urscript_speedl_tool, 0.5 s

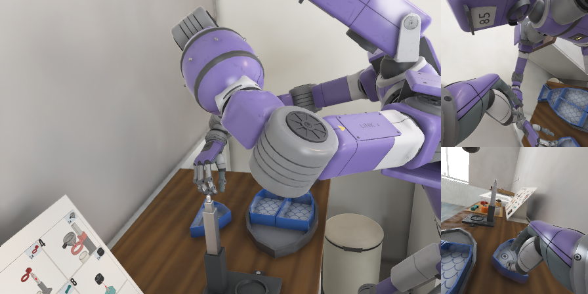R -55 539 973, 14 90 -41, -60 -25 -76, 21, tips 15 29 124, 21 65 125, 4 65 125, -13 66 122. L 9 245 855, -13 90 42, -68 22 -69, 16, tips 15 -31 125, 21 -63 125, 4 -62 125, -13 -63 121. Base. Camera 1417, -3 39 92, 100 8 0

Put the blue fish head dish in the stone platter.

speedl(in_tool([-0.005, -0.001, 0.007, -0.01, 0.06, -0.11]), a=5) # right
rq_move(198) # right
set_thumb([0.000, 0.000, 0.000]) # right
set_index([0.000, 0.000, 0.000]) # right
set_middle([0.000, 0.000, 0.000]) # right
set_ring([0.000, 0.000, 0.000]) # right
speedl(in_tool([0.000, 0.000, 0.000, 0.00, 0.00, 0.00]), a=5) # left
rq_move(211) # left
set_thumb([0.000, 0.000, 0.000]) # left
set_index([0.000, 0.000, 0.000]) # left
set_middle([0.000, 0.000, 0.000]) # left
set_ring([0.000, 0.000, 0.000]) # left
set_base([0.000, 0.000, 0.000])
